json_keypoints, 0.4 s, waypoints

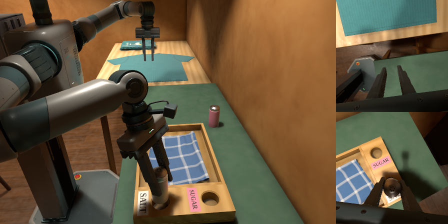R 468 -559 113, 24 -16 -96, -56 -83 0, 43. L 437 327 169, -2 0 -100, 100 0 -2, 32. Base. Camera 464 -980 556, 5 87 -49, 100 -7 -2
{"right": {"points": [438.7, -539.7, 227.8, 485.5, -533.0, 113.1, 450.2, -585.0, 112.9]}, "left": {"points": [439.1, 326.8, 288.8, 462.6, 327.1, 168.3, 411.0, 326.9, 169.3]}, "base": [0.0, 0.0, 0.000]}

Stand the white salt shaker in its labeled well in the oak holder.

{"right": {"points": [437.8, -541.6, 225.2, 481.8, -539.4, 110.6, 452.1, -583.1, 110.5]}, "left": {"points": [439.5, 327.3, 288.5, 462.9, 327.4, 168.0, 411.3, 327.2, 169.1]}}
